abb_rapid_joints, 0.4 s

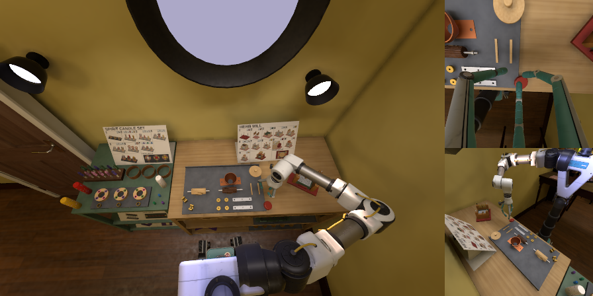R joints 63 74 -81 113 -105 76 -20, 394 -320 126, 3 1 -100, -50 -86 -2, 32, tips 0 -36 199, 13 8 199, -13 8 199. Torso joints 522. Base. Camera 44 -18 1184, 54 -4 -84, -8 -100 -1
MoveAbsJ [63.1,74.2,-80.9,113.4,-104.6,76.3,-19.5], vmax, fine, tool0;
g_MoveTo 32.0;
Set_thumb [0.0,-36.2,199.1];
Set_index [13.4,7.7,199.2];
Set_middle [-13.2,8.2,198.9];
Set_torso [522.1];
Set_base [0.0,0.0,0.0];

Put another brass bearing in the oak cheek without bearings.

MoveAbsJ [63.4,55.1,-83.0,117.5,-111.4,83.0,0.0], vmax, fine, tool0;
g_MoveTo 31.7;
Set_thumb [0.0,-36.0,199.1];
Set_index [13.1,7.5,198.7];
Set_middle [-13.1,8.1,198.9];
Set_base [0.1,0.0,0.0];
